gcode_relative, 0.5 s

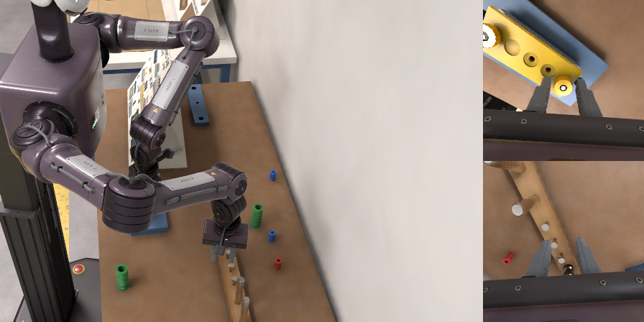R 500 -213 151, 0 0 -100, -100 0 0, 34. L 256 2 82, -1 0 -100, 74 -67 0, 35. Base. Camera 515 -1118 1401, 0 71 -70, 99 8 8

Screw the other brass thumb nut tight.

T2 G91 G1 X-0.8 Y-0.3 Z-0.8 A0.2 B0.0 C59.9 S34.7
